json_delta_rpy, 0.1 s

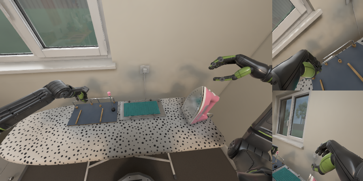R 426 -372 1202, 36 67 -65, 79 15 60, 36, tips 15 22 124, 21 72 125, 4 73 125, -12 73 122, -27 75 109. L 561 279 946, 0 -1 -100, -100 1 0, 0, tips 15 -41 124, 22 -52 126, 4 -53 124, -12 -53 121, -27 -49 109. Base. Head -6 43. Camera 106 -9 1432, 73 -7 -68, -10 -100 0

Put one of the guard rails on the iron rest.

{"right": {"grip": 0.38}, "left": {"position": {"x": -15.8, "y": -8.5, "z": 3.6}, "rotation": {"roll": 0.1, "pitch": 1.0, "yaw": -1.0}}}
